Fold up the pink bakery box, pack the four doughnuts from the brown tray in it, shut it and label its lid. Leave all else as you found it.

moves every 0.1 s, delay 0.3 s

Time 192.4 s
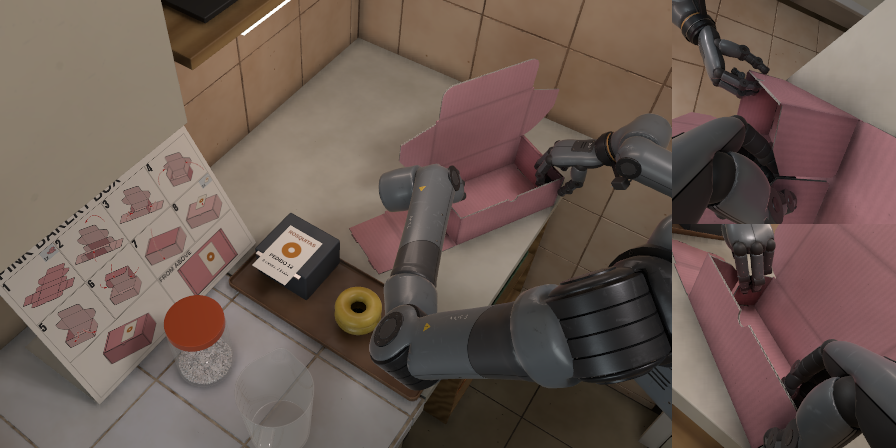C551 R614763486495600507414492550020t517528623i525567625m506562623r487540567e700715409 L552763479491583555404507474000t515459622i524445624m506447624r486457557e527706363

R499504502 L498514500
Rm500497499r500499500
Rr500499500
Rm500498499
R500507501498500499500r500500499
R500511500497500498500m500499500
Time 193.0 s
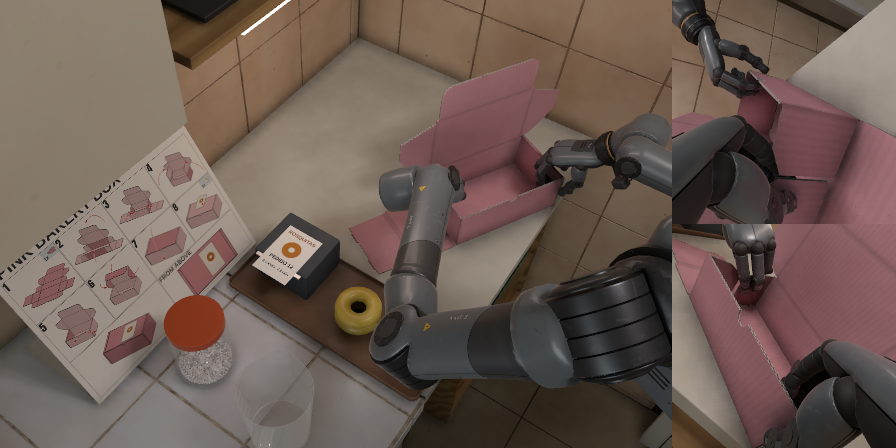C551 R614763486495600506414493550020t517528623i525567625m506563623r487541567e700714409 L552763479491583555404507474000t516459622i524445624m506447624r486457557e527706364

R501514499r500501499
R501517499496500497500m500500501
R502520498494500497500
R502523497494500497500m500501500
R502526497493500496500
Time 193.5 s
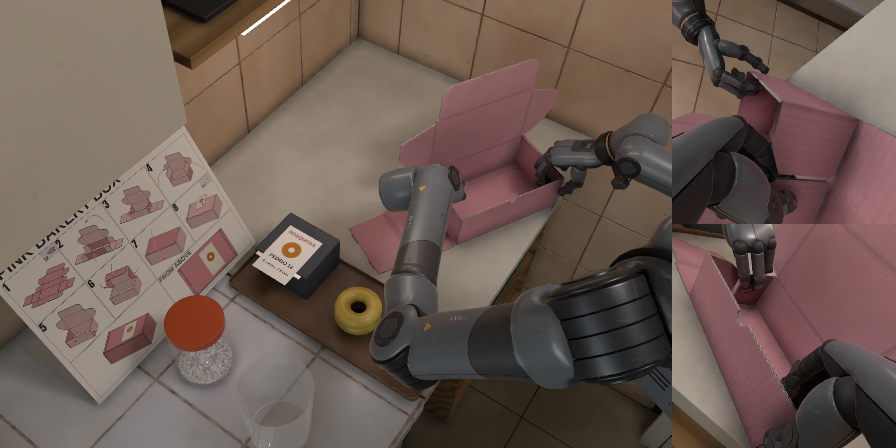C551 R614763486496600506414493550021t517528623i525567625m506563624r487540567e699714409 L552763479491583556404507474000t516459622i524445624m506447624r486457557e527706364

R503528496m500501500
Rr500499499
Rm500501501
Rm500501501
Rm500501501
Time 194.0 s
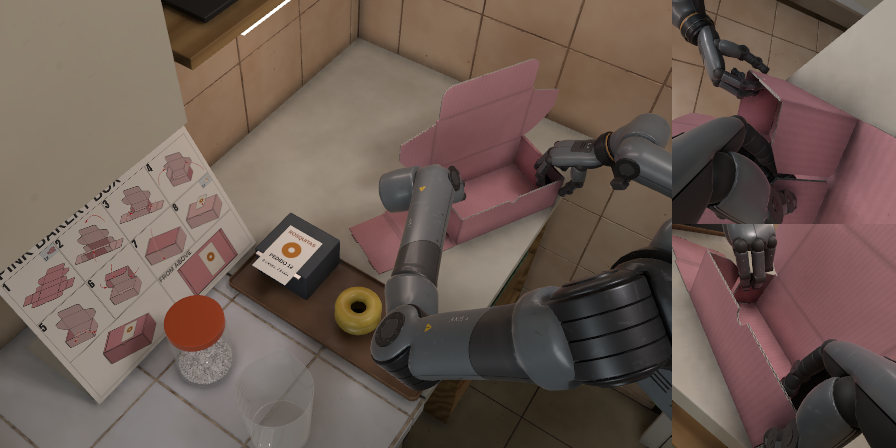C551 R614763486497600507414494551021t517528623i525567625m506565624r487541568e699714410 L552763479491582556404507474000t515459622i524445624m506447624r486457557e527706364

Rm500501500r500499498
hold
R502526497
R501520498493500497500
R501513499496500498500r500499498
R500507501498500499500
R499502502499500499500
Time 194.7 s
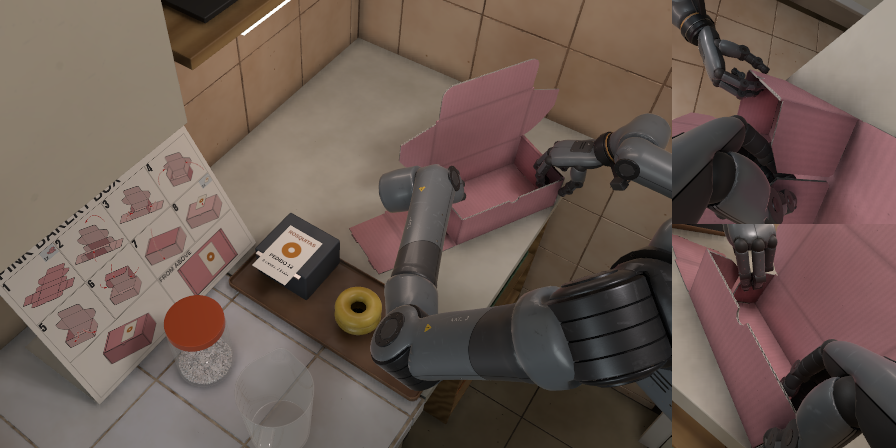C551 R614763486497600507414494551022t517527624i525567625m506566625r487540567e699715410 L552763479491583556404507474000t515459622i524445624m506447624r486457557e527706364

R498501502501500497500 L498514500497500500500
R497500502502500494500r500500499
R497500502503500492500
R497502503503500492500
R498505502501500494500r500501501
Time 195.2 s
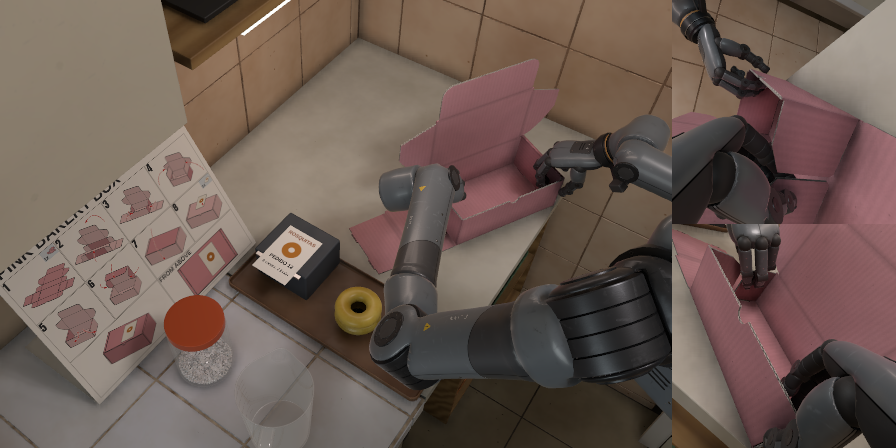C551 R614763486500599510414495550023t517527624i525567625m506567625r487539566e699715409 L552763479491583555404507473000t515459622i524445624m506447624r486457557e527706364

R499508501499500496500
R500512500498500497500m500499500r500501502
R501516499497500498500m500498499
R501520498495500497500
R501523498494500497500r500501502
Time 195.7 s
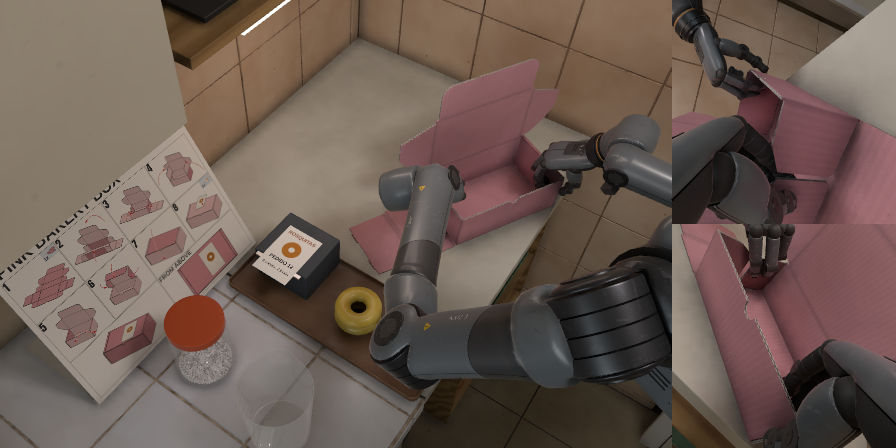C551 R614763486510599514414502550023t517527624i525567625m506567625r487540565e697716410 L552763479491583555404507473000t515459622i524445624m506447624r486457557e527706364

R502527497493499496500
R503529496492499496500
R503530496r500501503
hold
Rm500498500
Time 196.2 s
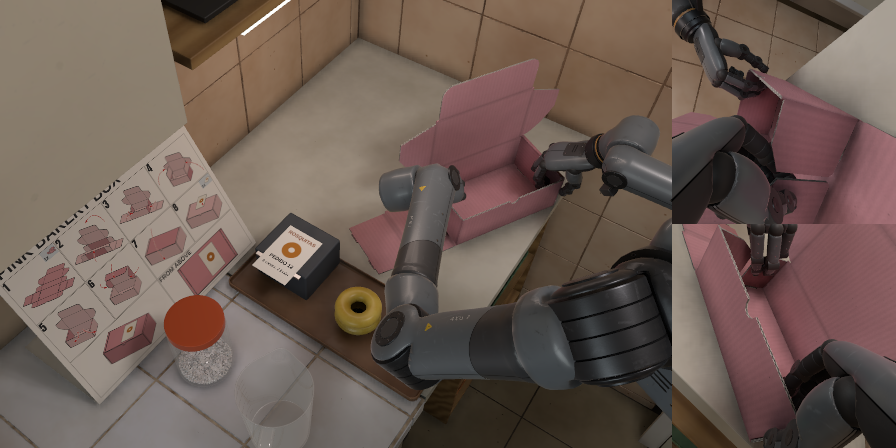C551 R614763486511598515414502550023t517527624i525567625m506566624r487540566e696716410 L552763479491583555404507473000t515459622i524445624m506447624r486457557e527705364

hold
Rr500502503
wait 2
R501524498493500496500 L500511501
R501518499495500497500 L500507501499500500500
R500512500496499497500m500497499r500502502 L500504501
R500507501497499497500 L500501500
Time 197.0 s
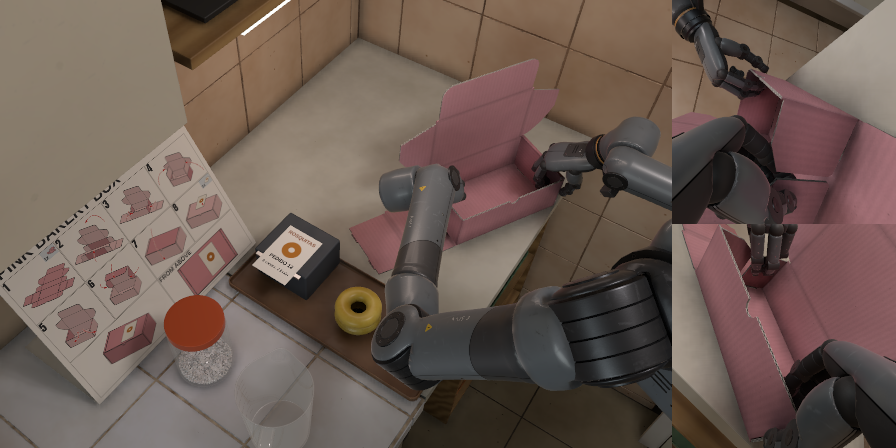C551 R614763486511598516414501551023t517527624i525567625m506567625r487540567e696716410 L552763479491583555404507473000t515459622i524445624m506447624r486457557e527706364

R500506502498499498500
R500506501r500502502 L500500501499500499500
L500500502499500499500
L500500502498500499500
L500500502
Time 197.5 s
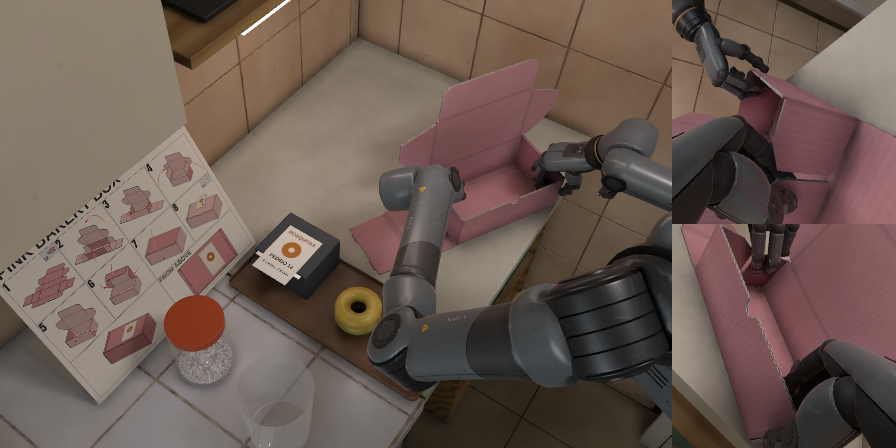C551 R614763486512598517414501551023t517527624i525567625m506566624r487541567e697716409 L552763479490583555404507473000t516459622i524445624m506447624r486457557e526706363

R501506501t500502500r500500501 L500500503498500499500
R502510500497500498500
R502513499496500498500m500499500
R502517498495500497500r500499500 L500502501
R503520498494500497500t501502500
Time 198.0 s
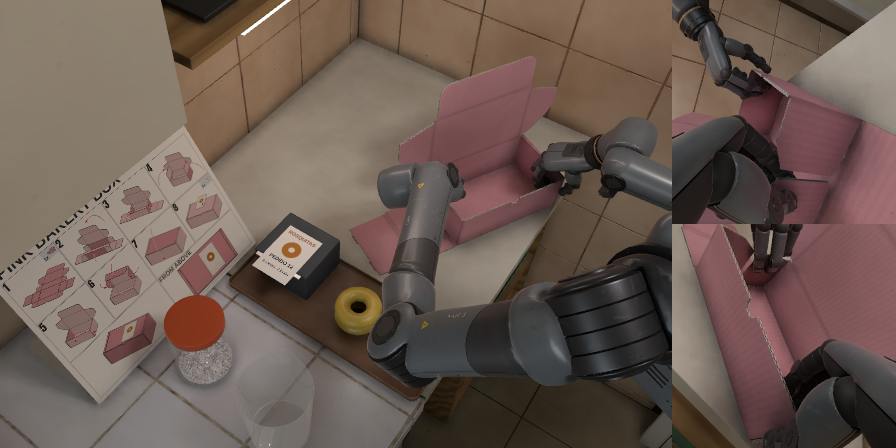C551 R614763486512598517414502550023t517527624i525567625m506565624r487542568e697716409 L552763479492584553404508473000t516459622i524445624m506447624r486457557e526705364

R504523497493500497500
R505526496492500496500m500501500
Rt500502499
hold
hold
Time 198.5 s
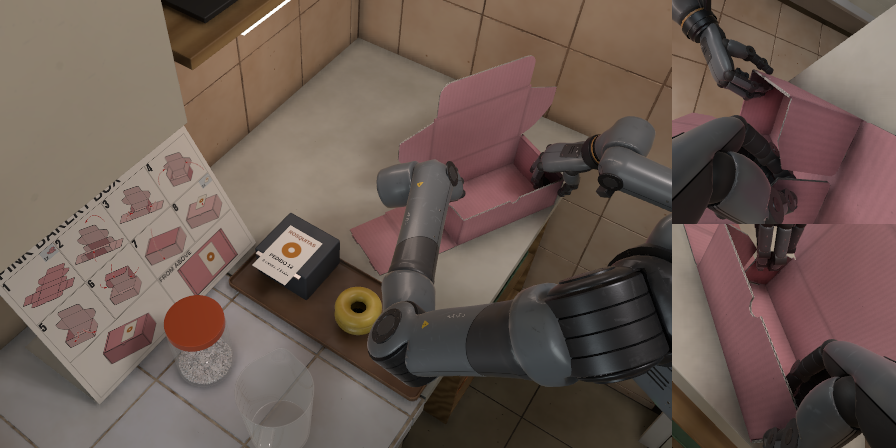C551 R614764486514598516413504550022t517527624i525567625m506565624r487540567e696716411 L552762479492585553404508473000t516459622i524445624m506447624r486457557e527705364

hold
hold
R504519497494501498500 Lt502486494i499508497m500507496
R502513499496500499500 Lt501500500i500501500m500501500
R501507501497500499500r500499500 Lt500501500i500499500m500499500
R499499502498500500500t499499500i500502500m500502500
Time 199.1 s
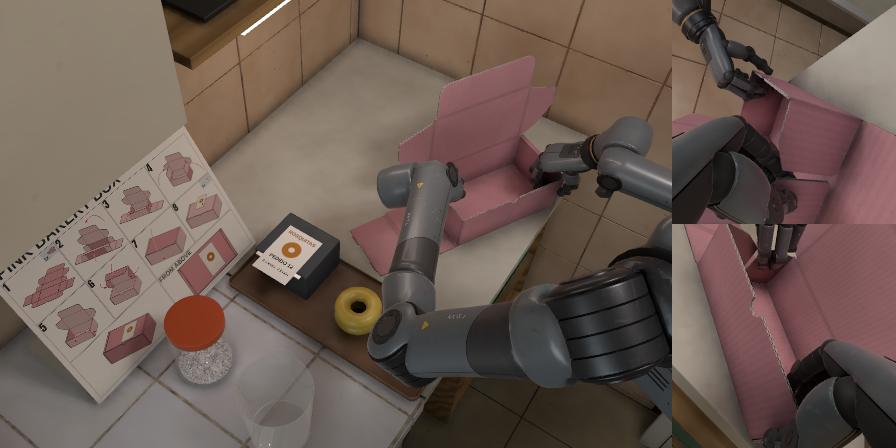C551 R614764487515598516413505550022t517528623i525567625m506566624r487540567e696716411 L552762479492585553404508473000t516459622i524445624m506447624r486457557e527705364

R497485500499500500500 Li500499500m500499500
R495470497t499497500m500503500e498499503 L500499500
R497460491i500501500 L501490493t500506500i501494500m500492500r500501501
R501458487t500498500r500501500 L502478485t500514500i501489499m500486499r500501505
R506463483496500503500 L502469481t500514501m500488500r500503507
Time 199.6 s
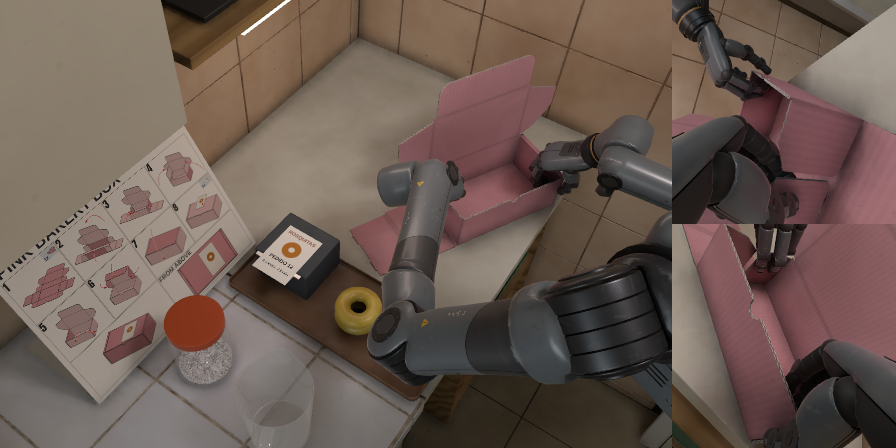C551 R613761487515597517413505550024t517527623i525568625m506567625r487540567e696716411 L552763480492585552404508473001t516461622i524443625m506445624r486457557e526705364

R510472479493500506500 L503465481t500508501i501495500m500494500r500502507
R513481477490500509500 L500462482499499500500t500502501m500499501r500501505
R513488478488500511500 L495461482498496499500r500500503
R508495486492500507500 L486470478497491497500
L478480473495486495500r500500501
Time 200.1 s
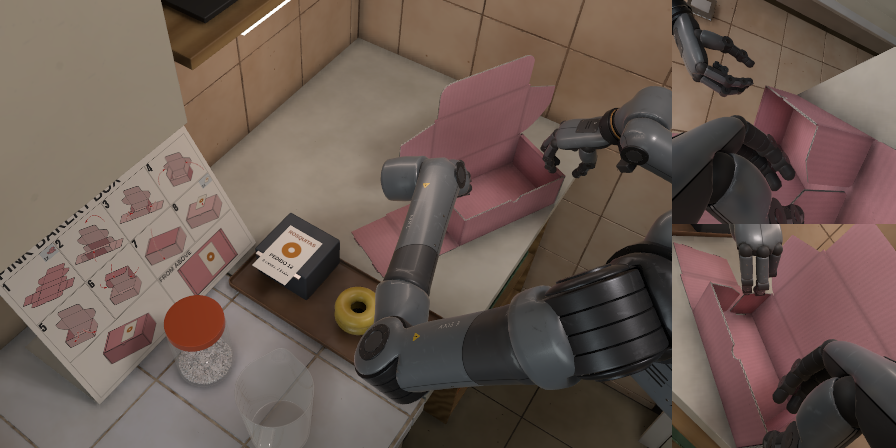C551 R614742479510599512413503550027t516525623i525569625m506569625r487540567e699714410 L553750472492585553404508473025t516474623i525432624m506432624r487460563e521704356

R499501500499500500500 L473485470494484494500
L472485470494484494500
L473485470495484494500
L474484470495484495500e499495468
L474484470494484495500
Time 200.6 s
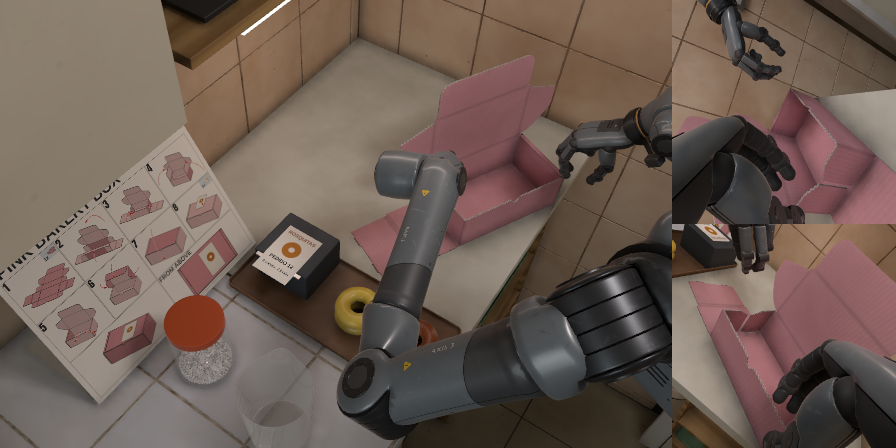C551 R617739472500600500413500550027t516525623i525569625m506569625r487541567e703713404 L545735459488589545411511455025t516474624i525433625m506433625r487460566e516701342

L473485470494484495500
L473485470494484495500
L473485471494484494500
L472485471494484494500
L473485470494484495500
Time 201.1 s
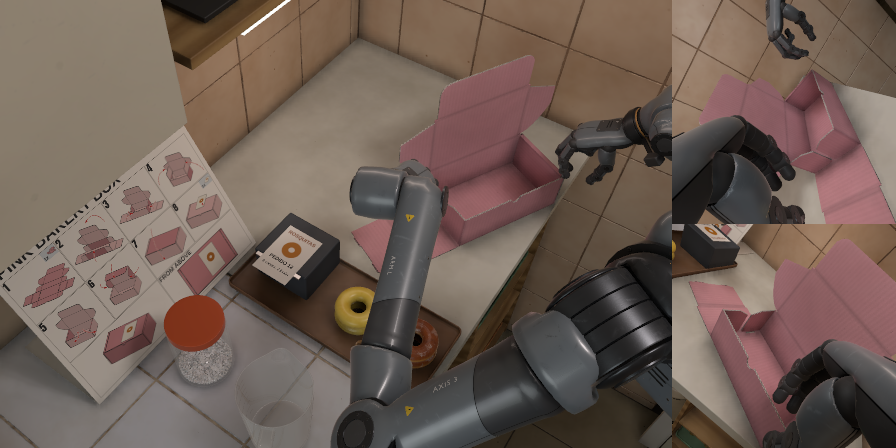C551 R617739473500600500413500550027t516525623i525569625m506569625r487541567e703713404 L530727442486594532430514430025t516474624i525433625m506433625r487460567e514697324

L473484470494484495500e505491476
L473484470494484495500
L472485470494484495500
L473485470494484495500
L472485470494483494500
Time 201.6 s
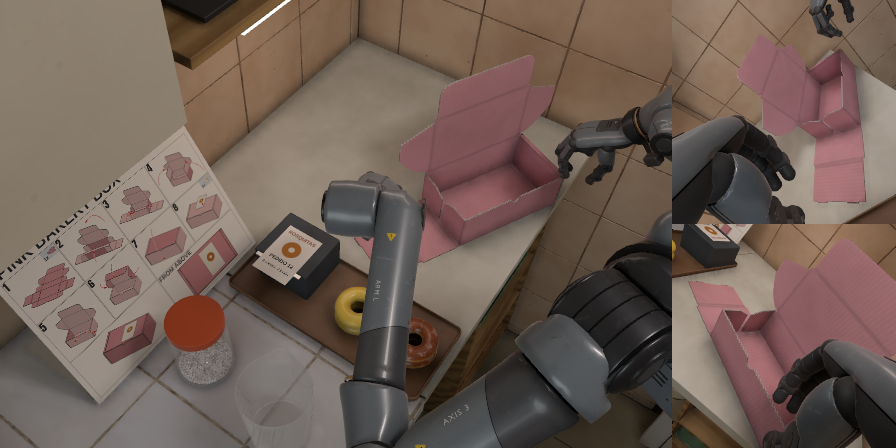C551 R617739473500600500413500550027t516525623i525569625m506569625r487541567e703713404 L515718426489598518456511411025t516474624i525433625m506433625r487460567e515690310

L472485470494484494500
L473485470494484495500
L475486472494485495500
L484491482496491497500
hold
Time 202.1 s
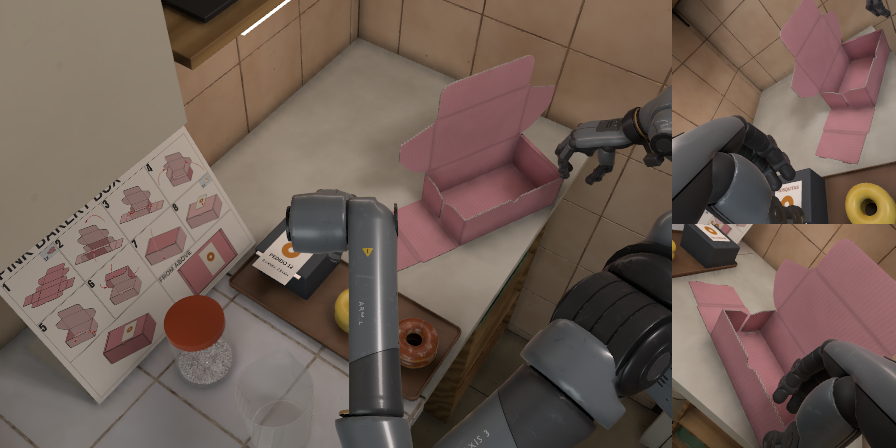C551 R617739473500600500413500550027t516525623i525569625m506569625r487541567e703713404 L501710409496600506486505401025t516474624i525433625m506433625r487460567e518685299

R500500500
hold
hold
hold
R500499499
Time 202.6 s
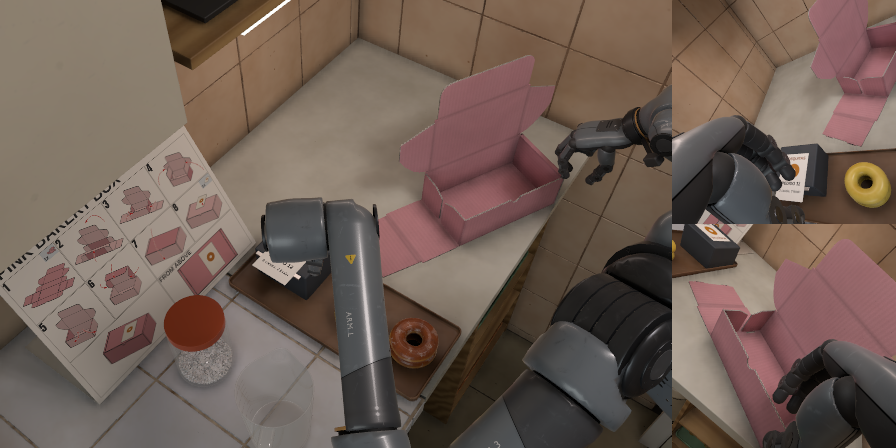C551 R617739473500600500413500550027t516525623i525569625m506569625r487541567e703713404 L494706401500600500500500400025t516474624i525433625m506433625r487460567e520684296

R501499497
R502499497
hold
hold
hold
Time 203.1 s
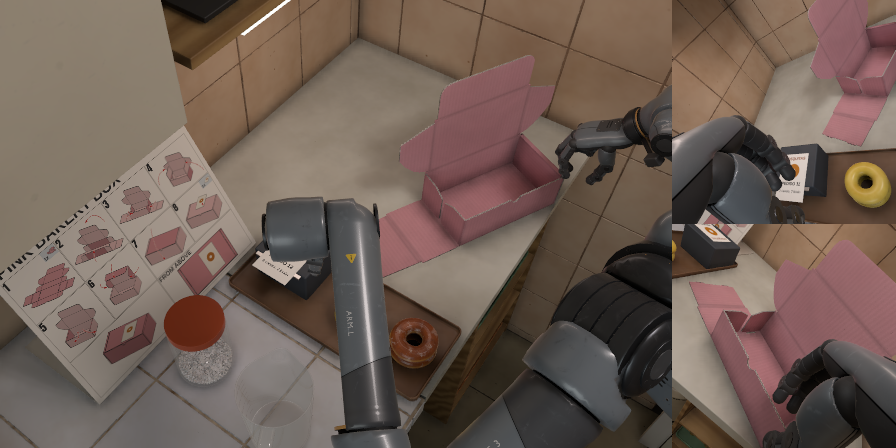C551 R617739472500600500413500550027t516525623i525569625m506569625r487541567e703713404 L494706401500600500500500400025t516474624i525433625m506433625r487460567e519684296

Re493505496
Re483511489
Re477514484
R501500500e474514483
R501501500e473512484
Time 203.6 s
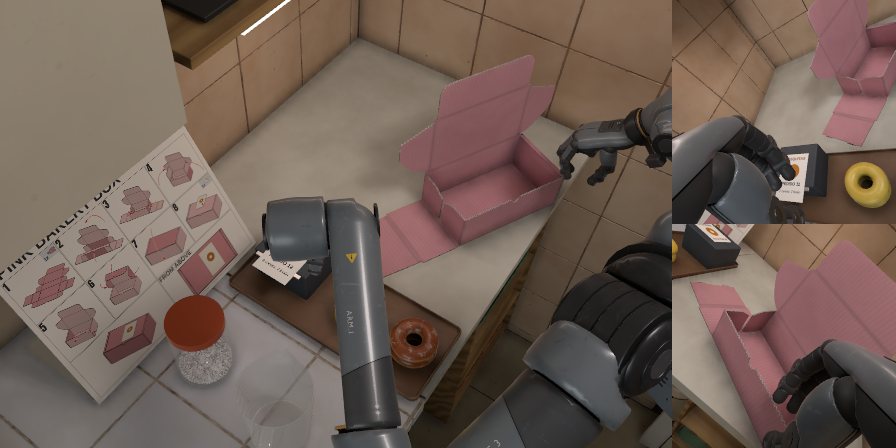C551 R617738472500600500413500549027t516525623i525569625m506569625r487541567e703714403 L494706401500600500500500400025t516474624i525433625m506433625r487460567e519684296

Re479508488
hold
hold
hold
B499500504
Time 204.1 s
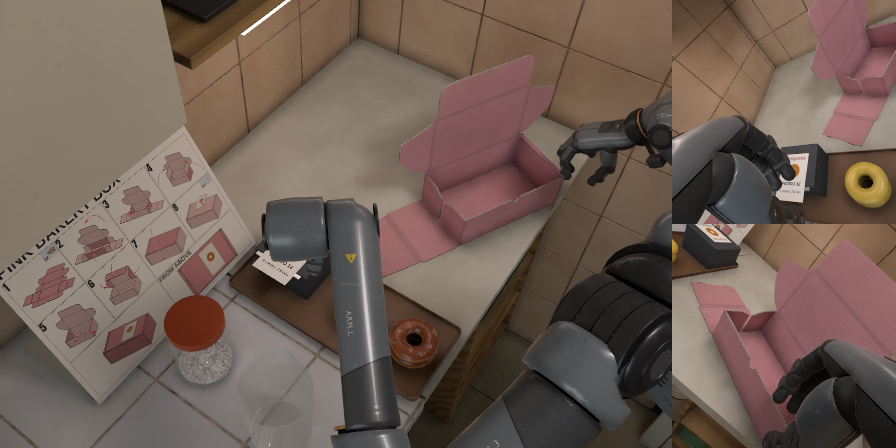C551 R617738472500600500413500549027t516525623i525569625m506569625r487541567e690720395 L494706401500600500500500400025t516474624i525433625m506433625r487460567e519684296

B496500511
B493500520
L500499497 B490500529
R500499498 B487500538
B484499546
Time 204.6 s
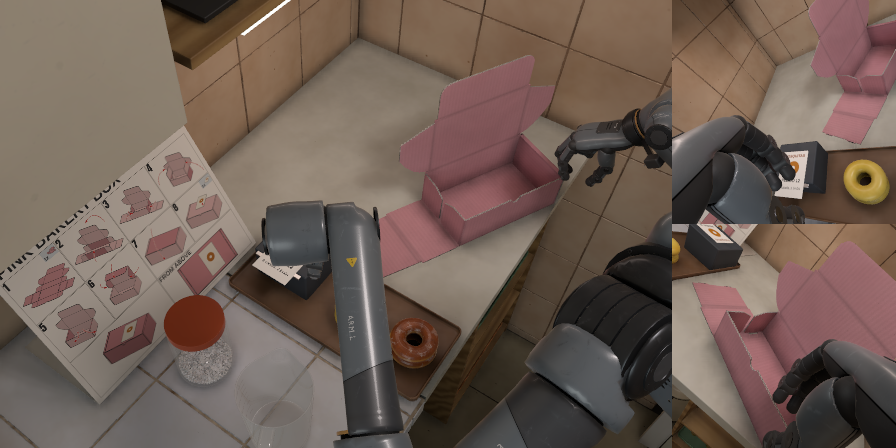C551 R615739471500600500412500548027t516525623i525569625m506569625r487541567e689721395 L493706398500600500502500400025t516474624i525433625m506433625r487460567e520684294

L500500499500499500500 B482499552
L500500499 B480499557
B478499563
R500500500 B476498569
R500499499 L501499499 B474498575
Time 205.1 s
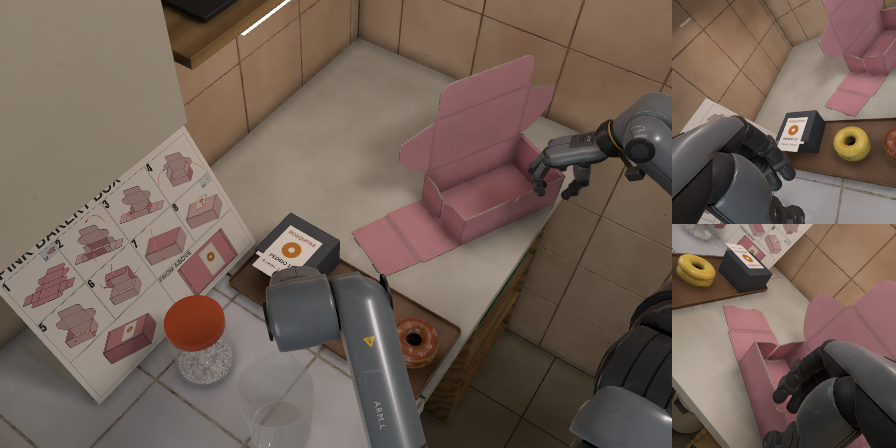C551 R601739461500600500406500533027t516525623i525569625m506569625r487541567e686721397 L492706369500600500518500402025t516474624i525433625m506433625r487460567e534684273

B473498578
B472498580
B471498582
B470497583
B470497584
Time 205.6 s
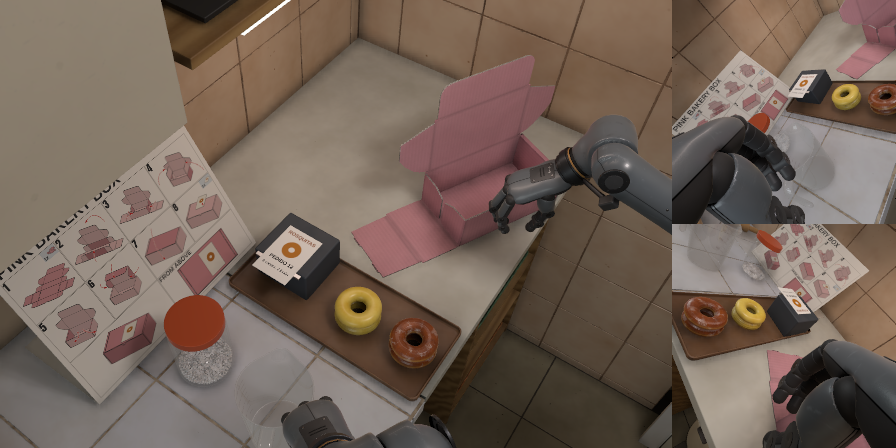C551 R580738439500600500400500507027t516525623i525569625m506569625r487541567e680721401 L500706321500600500544500410025t516474624i525433625m506433625r487460567e565684241

B471497583
R500500500 L501500500 B472497580
B472498577
B473498574
B475498571
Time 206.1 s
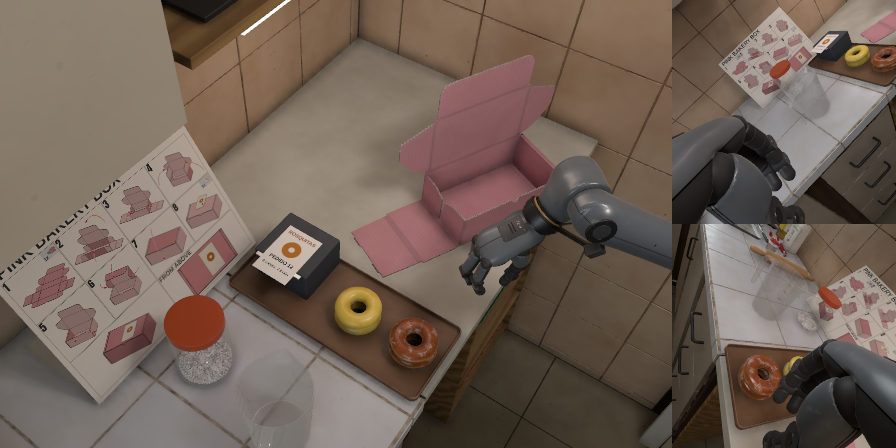C551 R565738407500600500403500475027t516525623i525569625m506569625r487541567e672721402 L526706271500600500570500428025t516474624i525433625m506433625r487460567e612684215

R501500501 B477498568
B478498561
B480498554
B483499547
L499499502 B486499540
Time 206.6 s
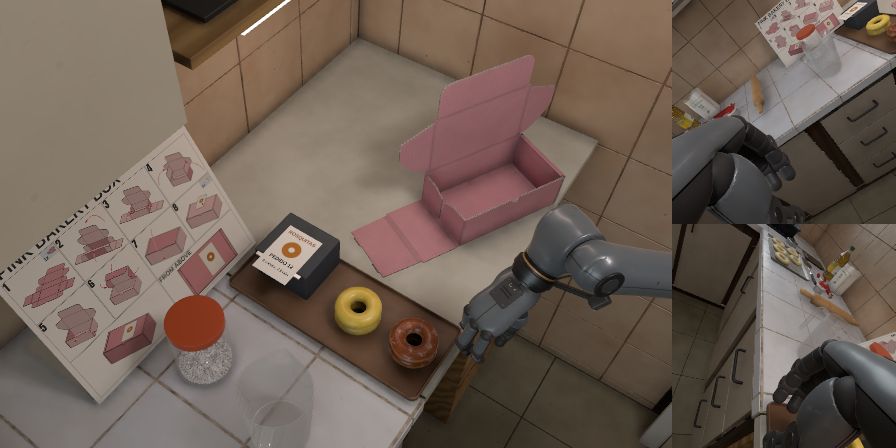C551 R561738378500600500413500450027t516525623i525569625m506569625r487541567e664721402 L559706236500600500586500450025t516474624i525433625m506433625r487460567e659684205

R499501502 B488499533
B491499527
B494499518
R500500501 L498501501500501500500 B497499509
B498499500
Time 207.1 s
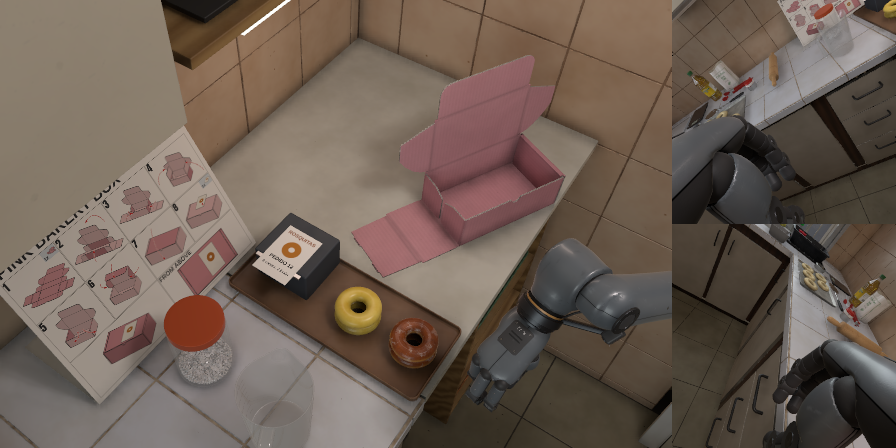C551 R562738361500600500422500437027t516525623i525569625m506569625r487541567e660721400 L583706220500600500593500464025t516474624i525433625m506433625r487460567e688684206

B497499489
B494499476
R501500501500501500500 L501499501 B490499462
R502499502 B487500451
L501499502 B484500440
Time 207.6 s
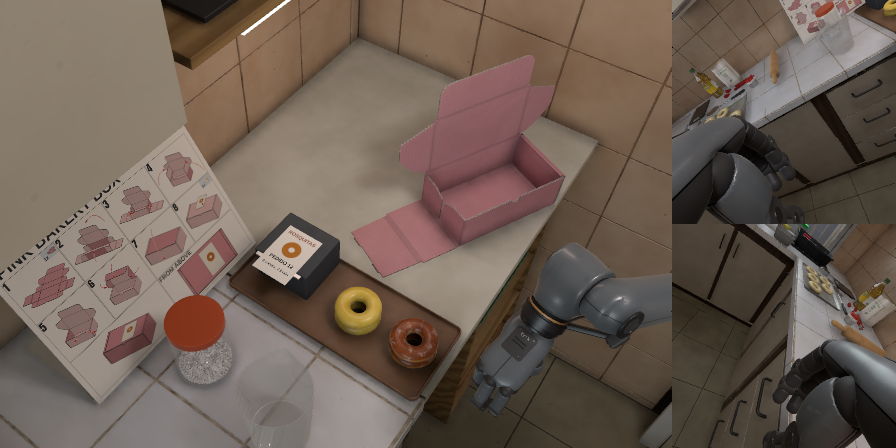C551 R564739361500600500423500437027t516525623i525569625m506569625r487541567e661721400 L585706220500600500593500464025t516474624i525433625m506433625r487460567e693684206

B482500431
B480501424
R500500501 B479501417
B478501414
B477502413
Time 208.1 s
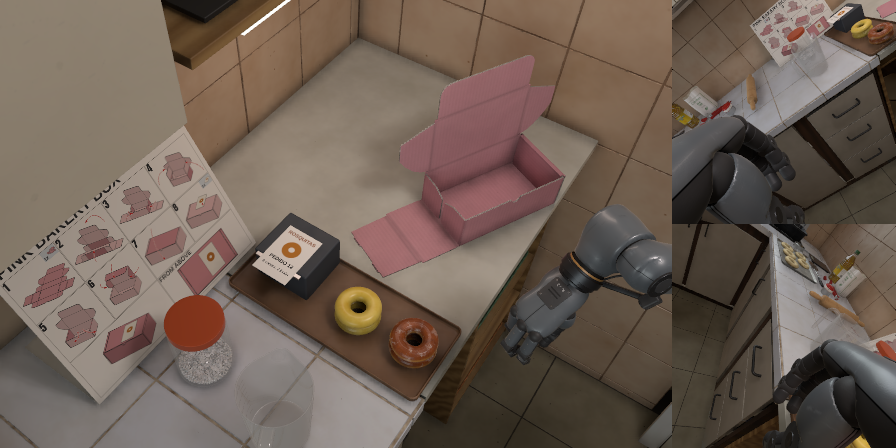C551 R580738383500600500412500453027t516525623i525569625m506569625r487541567e681721403 L575706241500600500585500447025t516474624i525433625m506433625r487460567e679684206

B477502413
L500499500 B478502416
B480502423
B481501431
R499500499 L500501499 B483501440
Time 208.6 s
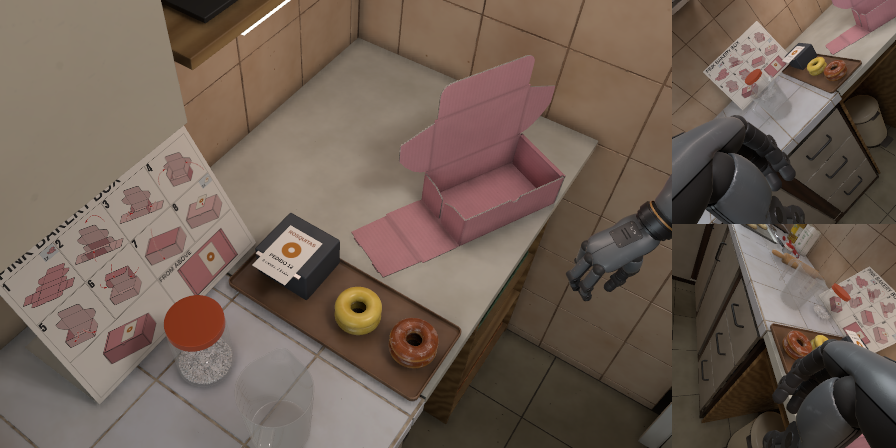C551 R613738410500600500402500481027t516525623i525569625m506569625r487541567e715721400 L566706276500600500566500424025t516474624i525433625m506433625r487460567e656684212

B486501449
B490501460
R499500500 L499500499 B493501474
R498501500 B496501488
R497501499 L498501499 B502501495
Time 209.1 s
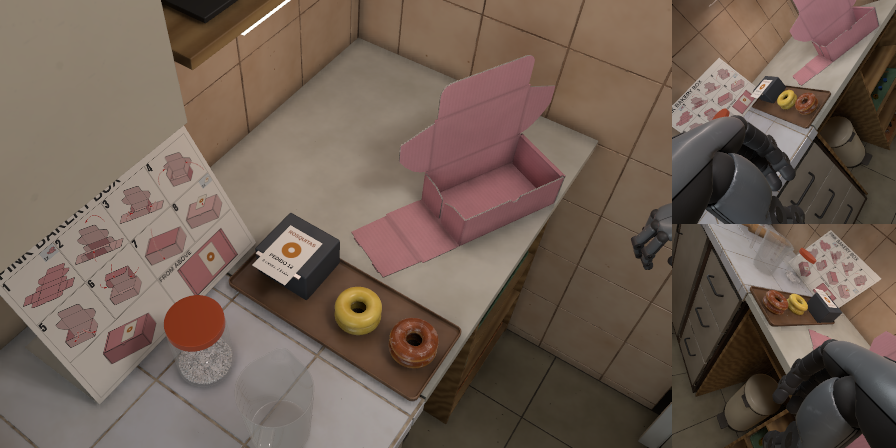C551 R642738423500600500400500503027t516525623i525569625m506569625r487541567e741721390 L567706303500600500547500412025t516474624i525433625m506433625r487460567e640684221

B513500492
L499501500 B527500483
B540500474
R496503506 B551499468
L495502506 B558499460
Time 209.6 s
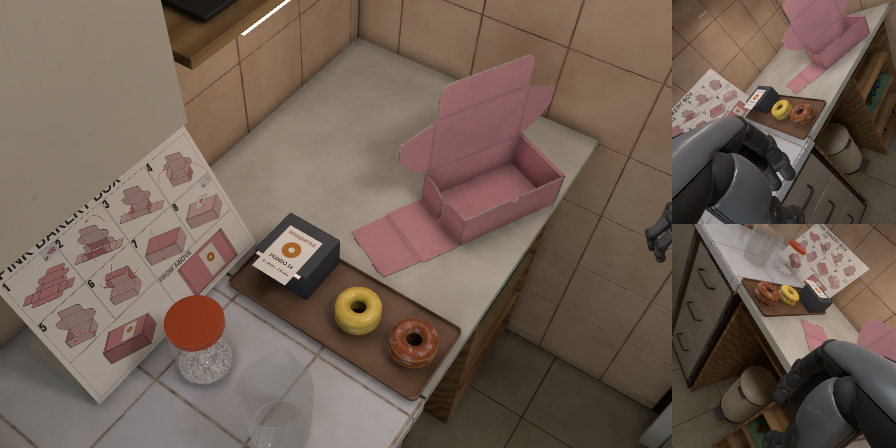C551 R646738427499600501400499509027t516525623i525569625m506569625r487541567e744721388 L565705310499600500542501409025t516474624i525433625m506433625r487460567e634684226

B562498456
B563498456
B561498457
B555499462
B547499468
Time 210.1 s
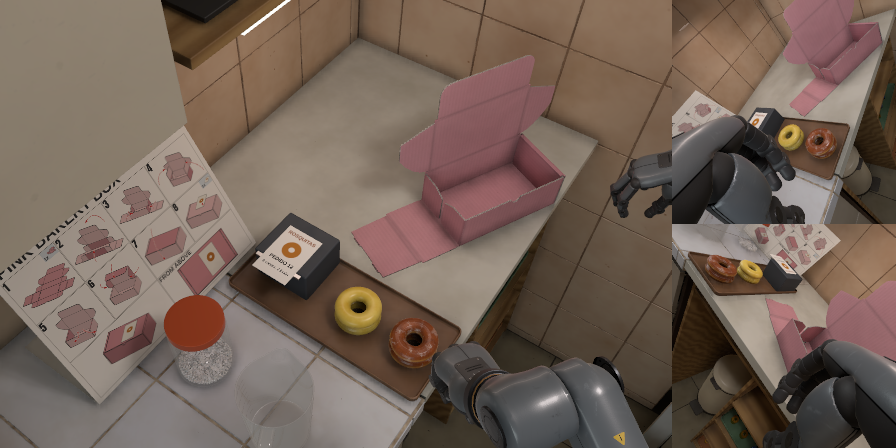C551 R637739453500600500402500522027t516525623i525569625m506569625r487541567e731721399 L540706349500600500530500404025t516474624i525433625m506433625r487460567e600684253

B537499474
L503498496 B524500482
R502498496 L503498495 B510500493
hold
hold
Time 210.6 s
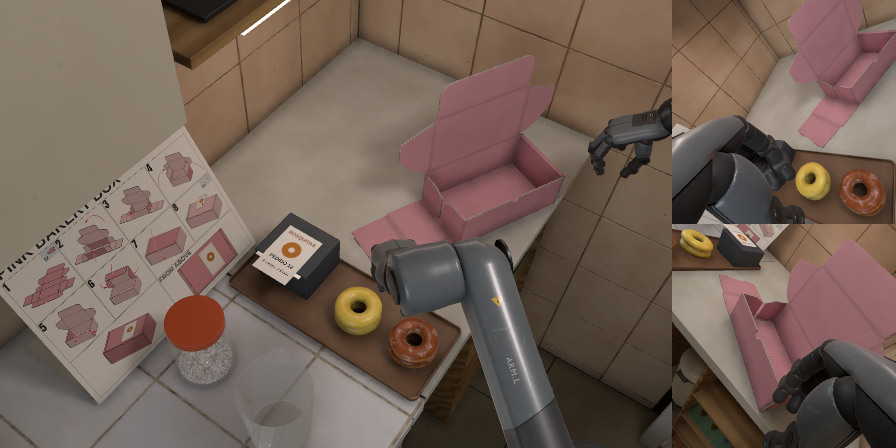C551 R634739477500600500406500534027t516525623i525569625m506569625r487541567e719721413 L524707386500600499517499402025t516474624i525433625m506433625r487460567e570684285

hold
hold
hold
hold
L501499499
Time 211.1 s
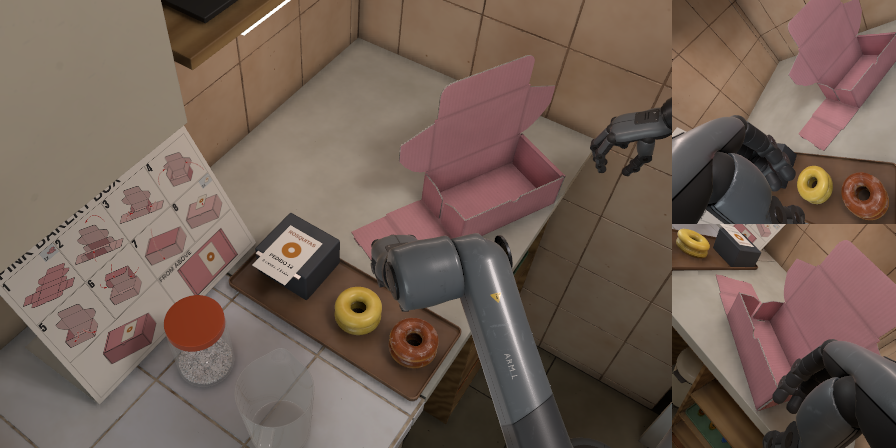C551 R634738477500600500406500534027t516525623i525569625m506569625r487541567e718721414 L525706386500600500517500401025t516474624i525433625m506433625r487460567e568684287

hold
hold
R481498505499493500500
R463496511497486501500
R459497514497484501500
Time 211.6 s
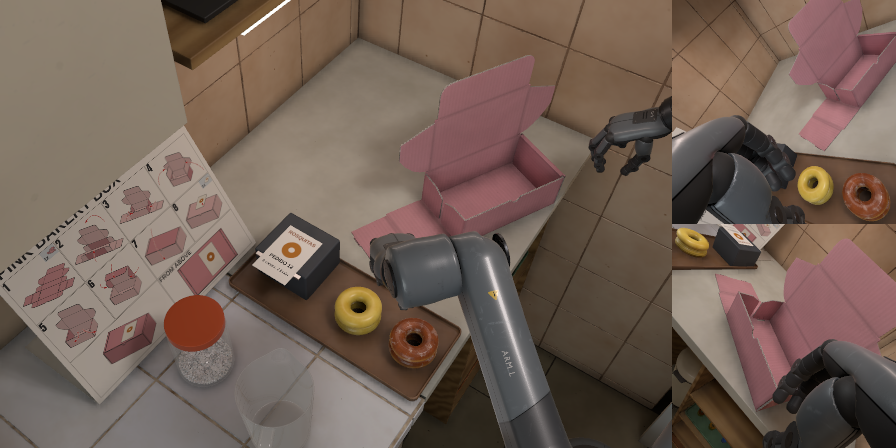C551 R634738477500600500406500534027t516525623i525569625m506569625r487541567e718721414 L525706386500600500517500401025t516474624i525433625m506433625r487460567e568684287

R465499514498484501500
R472501513500483502500
R478502512501483503500
R483504513501484503500
R486506516501484503500
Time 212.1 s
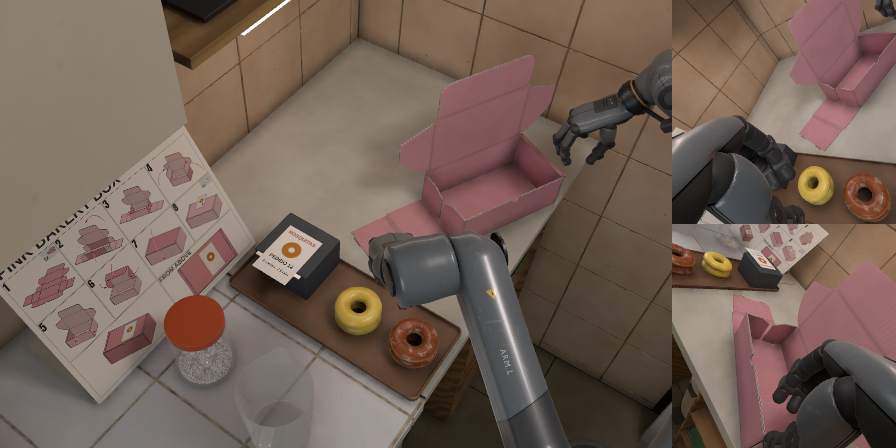C551 R619738483500600496401500513027t516525623i525569625m506569625r487541567e708720430 L524706387500600500517500401025t516474624i525433625m506433625r487460567e568684287

R489508517502484504500e487493518
R492509518503484504500
R496510518503484503500
R499509519504485503500
R501510520504485503500
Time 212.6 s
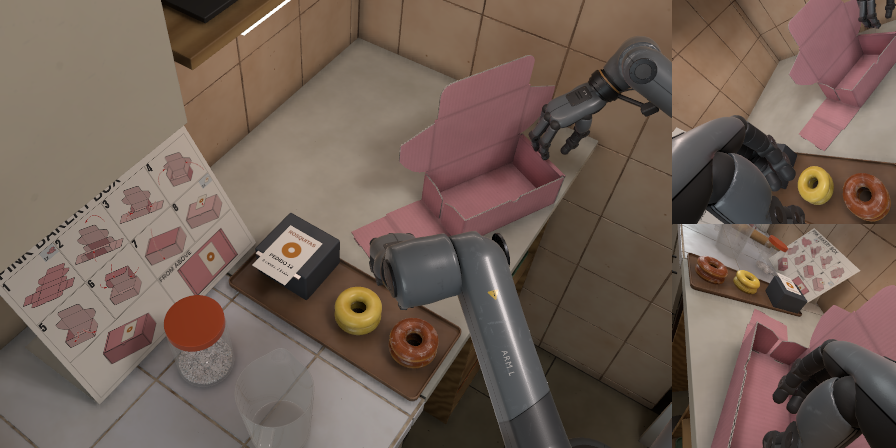C551 R609741492495600498402495480027t516525623i525569625m506569625r487541567e700716443 L525706387500600500517500401025t516474624i525433625m506433625r487460567e568684287

R502510520504486503500
R501507513503491502500
hold
hold
hold
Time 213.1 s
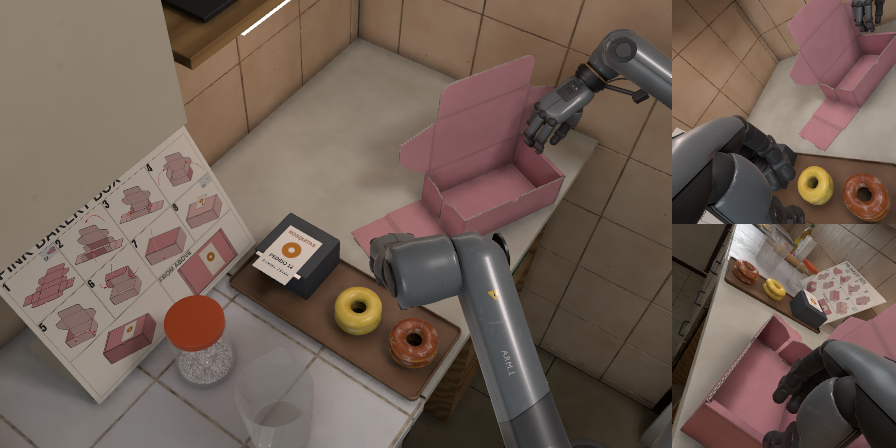C551 R609746502490599503412493454027t516525623i525569625m506569625r487541567e696711452 L525706387500600500517500401025t516474624i525433625m506433625r487460567e568684287

hold
R500517501499500499500
R500534503i500499500
R500536503t500501500m500499500
R500529501t500503500i500497500m500497500
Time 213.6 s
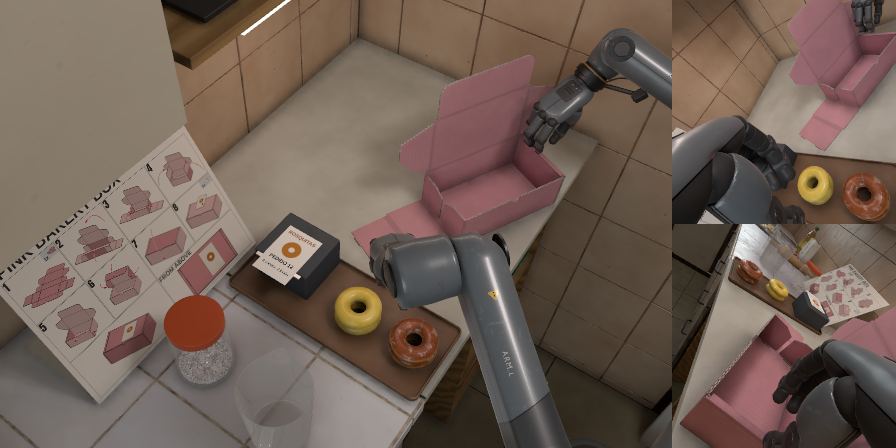C551 R609746503490599503412493453027t516525623i525569625m506569625r487541567e695710453 L525706386500600500517500401025t516474624i525433625m506433625r487460567e568684288

R500521499i500497499m500498499r500500499
R500514499t501511497i499493498m500495498r500500497
R500506500t501501500i500498500m500499500r500499500
Rt501506499i500497500m500497500r500500499
Rt501510498i500495499m500495499r500500497
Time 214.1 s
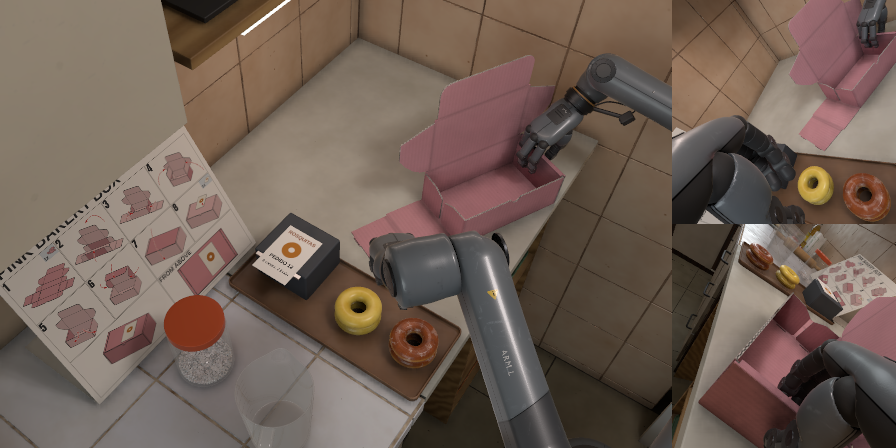C551 R609762504491600502412493453023t516527623i525566625m506567624r487541567e693711452 L525706387500600500517500401025t516474624i525433625m506433625r487460567e568684288

Rt502518494i499490497m500491497r500500497
Rt502517494i499491497m500491497r500500497
Rr500500497
Rt502520491i499489496m500492497
Rm500492496r500500497
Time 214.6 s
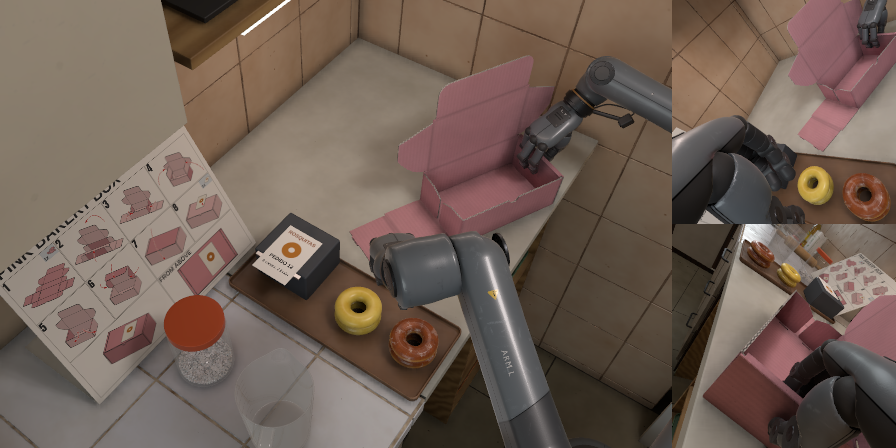C551 R609763504491600502412493453005t518538621i525559623m506560622r487540563e693711452 L525706387500600500517500401025t516474624i525433625m506433625r487460567e568684287

Rt503523490i499486495m500489495r500501497
Ri499485495
Rr500501498
Rt503523490m500489496r500501499
hold
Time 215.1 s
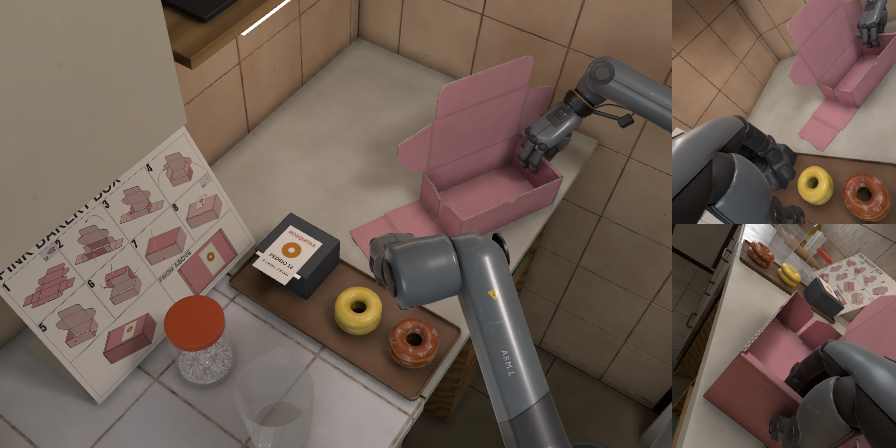C551 R609763504491600502412493453004t517539621i525559623m506559622r487541558e693711452 L525706387500600500517500401025t516474624i525433625m506433625r487460567e568684288

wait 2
R504500500500495500500
R507500500500490500500
R509501501500489500500
R509501501500489500500
R509501500500488500500
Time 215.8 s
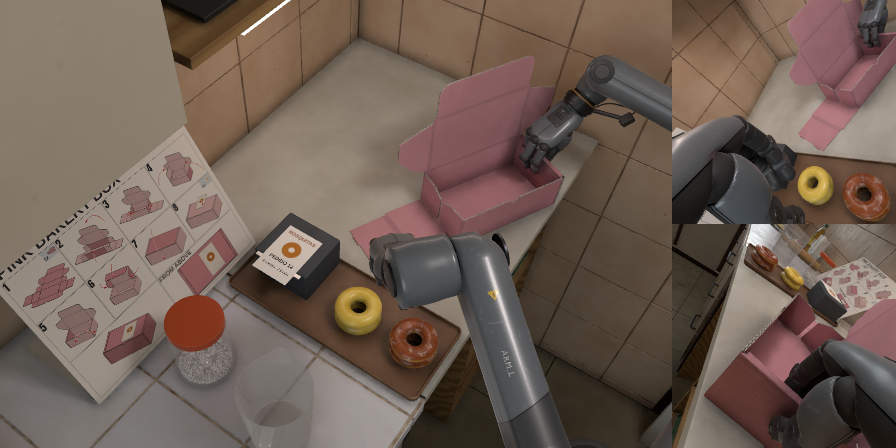C551 R610763503491600502414493450003t517538621i525558624m506558623r487542557e693711452 L525706386500600500517500401025t516474624i525433625m506433625r487460567e568684287

R508501499500488500500
R508501499500489499500
R508501499500489499500
R508501498500488500500i499484493r500501499
R507501497500488500500
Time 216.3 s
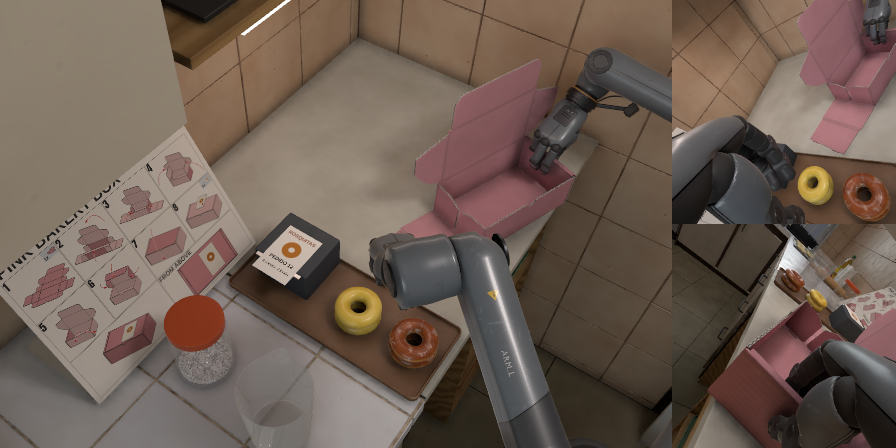C551 R614763504490600500427493432003t518538622i525559624m506557623r487542557e692708456 L525706386500600500517500401025t516474624i525433625m506433625r487460567e568684287

R506502497500489500500
R505502498500490500500
R504502499500493500500
hold
hold
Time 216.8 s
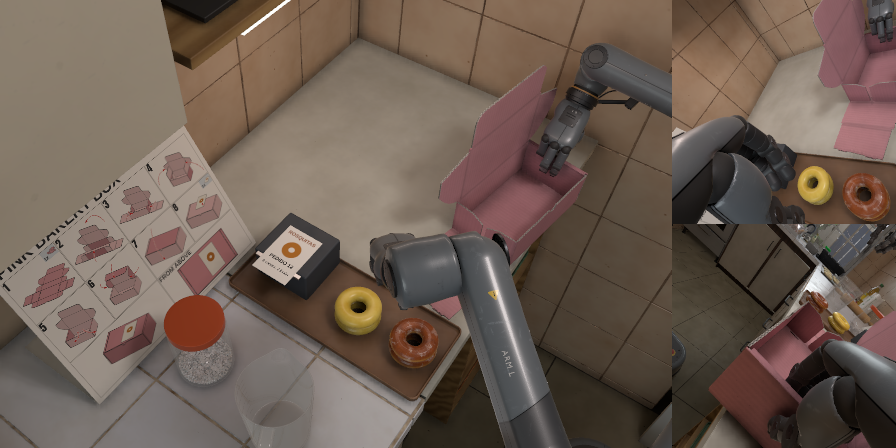C551 R618763502491600498443493418003t518538622i525559624m506557623r486543556e690705459 L525706386500600500517500401025t516474624i525433625m506433625r487460567e568684287

hold
R501501500
R500500500
R500499500500498500500
R500499500501496500500
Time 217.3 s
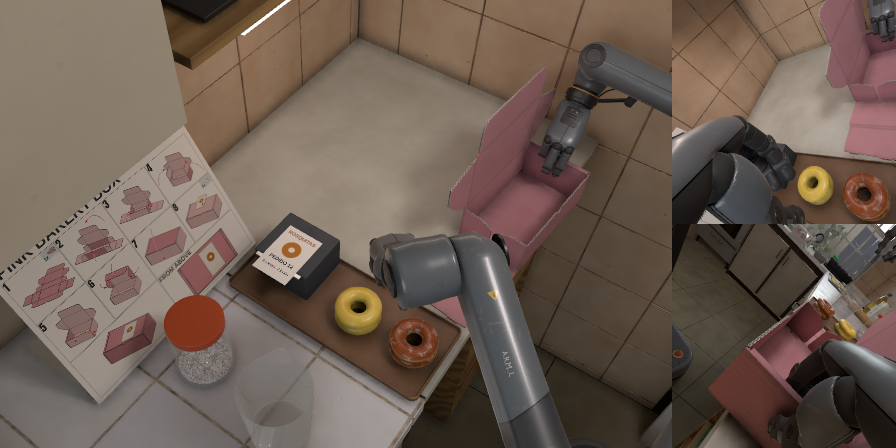C551 R619763502491600498446493416003t518538622i525559624m506557623r486543556e690704460 L525706386500600500517500401025t516474624i525433625m506433625r487460567e568684287

R501499500501495500500
R501500499500494500500
R501500499500493500500
R501499499500493500500
hold
